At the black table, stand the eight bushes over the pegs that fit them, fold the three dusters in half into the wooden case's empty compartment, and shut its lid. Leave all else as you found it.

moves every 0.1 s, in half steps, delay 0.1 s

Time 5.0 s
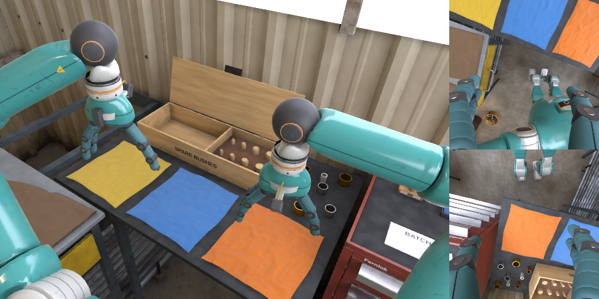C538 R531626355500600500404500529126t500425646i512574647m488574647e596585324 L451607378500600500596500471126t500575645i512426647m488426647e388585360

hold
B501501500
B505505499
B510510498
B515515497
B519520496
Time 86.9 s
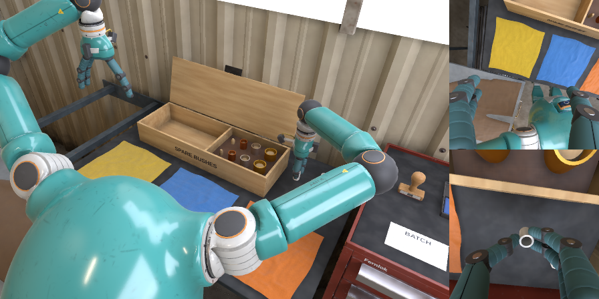C538 R567677450501600500539500592012t500486645i512514646m488516647e582612377 L422607453500600500593500463126t500575645i512426647m488426647e358585440

R472450496500506500500
R460454495498510499500
R446464503498510499500e485476516
R437474512500510500500
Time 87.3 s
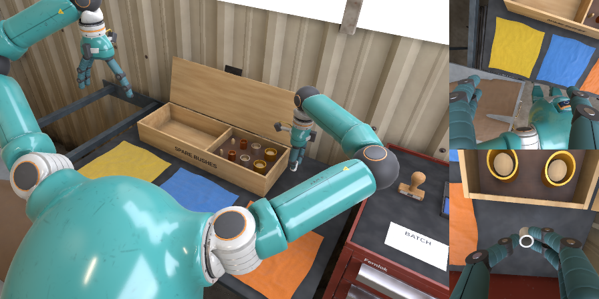C538 R560667449501600500544500590012t500486645i512514646m488516647e580608378 L422607453500600500593500463126t500575645i512426647m488426647e358585440

R431486522500508500500
R428494530499506502500
R428500534499506502500
R428500537e463492553
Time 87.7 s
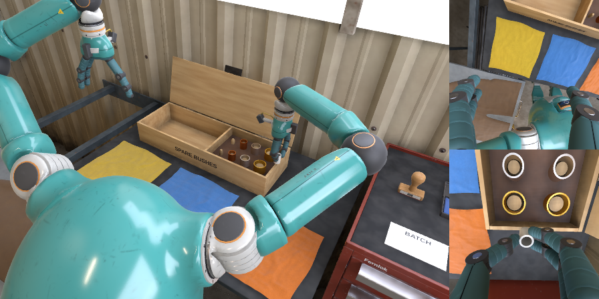C538 R545664454501600500549500587012t500486645i512514646m488516647e575607388 L422607453500600500593500463126t500575645i512426647m488426647e358585440

R428502537500504500500
R427502536500506500500
R427502536502506501500
R428500537502504501500
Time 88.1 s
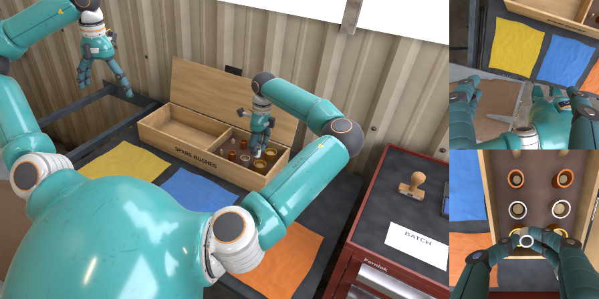C538 R529664462501600499553500585012t500486645i512514646m488516647e566606400 L422607453500600500593500463126t500575645i512426647m488426647e358585440

R428500537500504500500e449496546
R428500534500504500500e444494545
R432502532500504500500e445496541
R437506531502504501500e448504540
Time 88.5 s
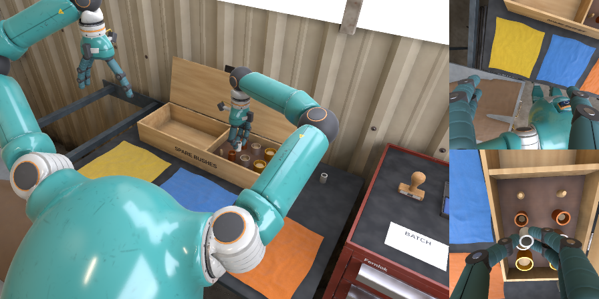C538 R514664470500600499555500583012t500486645i512514646m488516647e554605410 L422607453500600500593500463126t500575645i512426647m488426647e358585440

R449508527502504501500
R464514519
R478516512
R490516505
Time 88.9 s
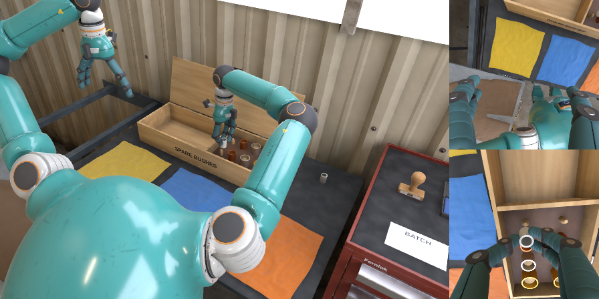C538 R504667475500600500557500582012t500486645i512514646m488516647e547607415 L422607453500600500593500463126t500575645i512426647m488426647e358585440

R496514502
R499510502
R500506500
hold
